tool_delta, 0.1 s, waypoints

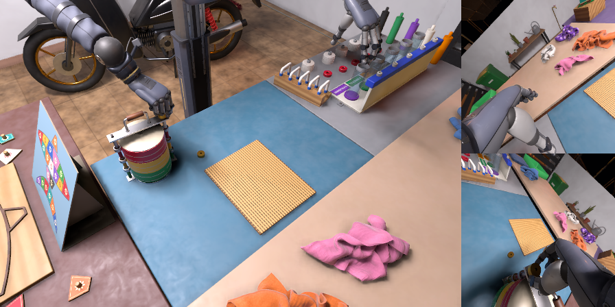R -207 590 663, 0 100 0, 96 0 -29, 13, tips 16 26 124, 16 64 125, 7 45 69, -10 42 62, -22 41 56. L 341 425 747, 0 100 0, -56 0 83, 96, tips 15 12 123, 21 -106 124, 4 -106 125, -13 -107 122, -28 -104 102. Base. Camera 818, 1 76 65, 100 -1 0

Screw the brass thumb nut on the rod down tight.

R501500499500500500507t499496500i500506500m500500499r500500499l500500500 L500501500 B500500500
